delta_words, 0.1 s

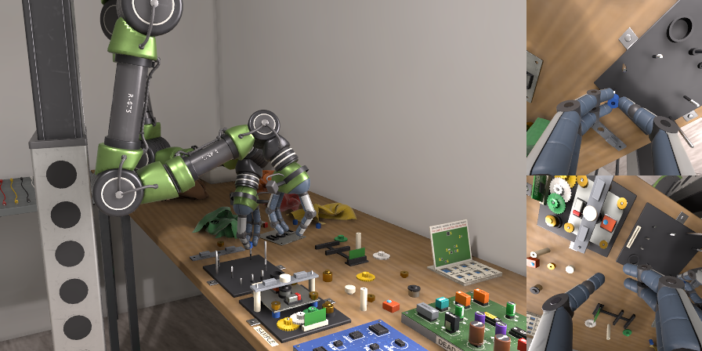R 57 384 1139, 0 100 0, -86 0 51, 25, tips 0 -22 145, 12 21 146, -12 21 146. L -45 470 1293, 4 99 9, -36 10 -93, 6, tips 0 13 145, 12 -9 147, -12 -9 147. Base. Camera 1330, 0 22 98, 100 2 0

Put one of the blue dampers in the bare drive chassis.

R right 0 tipaway 0 open 1t500500500i500500500m500500500 L right 1 down 2 away 2 tipleft 1 close 6t500495499i500503499m500503499
